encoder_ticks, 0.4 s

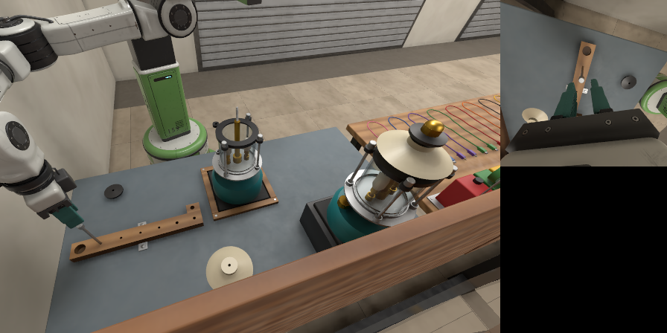R joints 92 87 -92 77 -92 88 65, 680 -429 168, 0 0 -100, -98 -17 0, 29. Torso joints 446. Base. Camera 1107 -257 637, -54 39 -75, 55 83 4
3092,3041,1001,2924,999,3044,2791,29,446,0,0,2048

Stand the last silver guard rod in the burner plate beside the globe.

3089,3038,998,2919,997,3042,2790,29,446,0,0,2048
